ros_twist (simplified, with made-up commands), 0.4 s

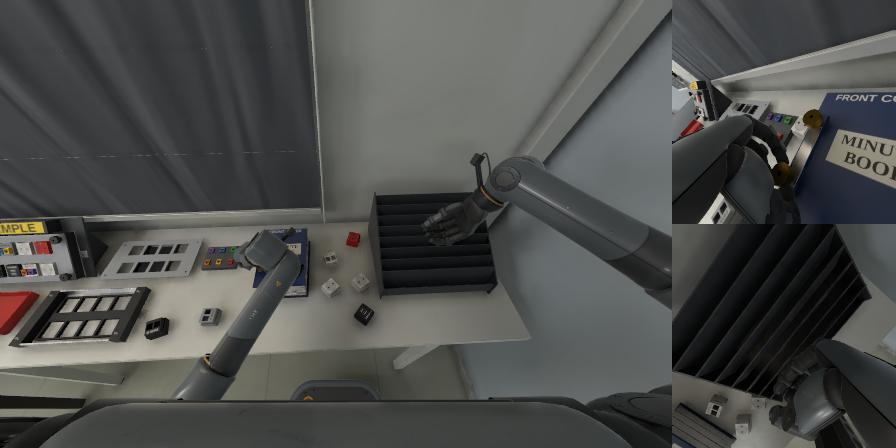R 501 -251 252, -3 87 -50, 2 -49 -87, 13, tips 17 32 123, 25 62 125, 6 61 125, -14 62 121. L 476 239 101, 1 -1 -100, -50 -87 0, 12, tips 17 -24 108, 25 -61 109, 6 -43 75, -13 -40 67. Base. Head 0 50. Camera 128 -2 722, 64 0 -77, 0 -100 0

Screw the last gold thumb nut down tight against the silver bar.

right_twist: {linear: {x: 0.000, y: 0.000, z: 0.000}, angular: {x: 0.00, y: 0.00, z: 0.00}}
right_gripper: {position: 0.014}
right_thumb: {thumb_x: 0.000, thumb_y: 0.000, thumb_z: 0.000}
right_index: {index_x: 0.000, index_y: 0.000, index_z: 0.000}
right_middle: {middle_x: 0.000, middle_y: 0.000, middle_z: 0.000}
right_ring: {ring_x: 0.000, ring_y: 0.000, ring_z: 0.000}
left_twist: {linear: {x: 0.011, y: -0.002, z: 0.002}, angular: {x: 0.00, y: -0.02, z: -2.17}}
left_gripper: {position: 0.000}
left_thumb: {thumb_x: 0.002, thumb_y: -0.018, thumb_z: -0.006}
left_index: {index_x: -0.002, index_y: 0.012, index_z: -0.006}
left_middle: {middle_x: 0.000, middle_y: 0.000, middle_z: -0.007}
left_ring: {ring_x: 0.000, ring_y: -0.001, ring_z: -0.010}
cmd_vel: {linear: {x: 0.000, y: 0.000}, angular: {z: 0.000}}
head: {pan: 0.00, tilt: 0.00}
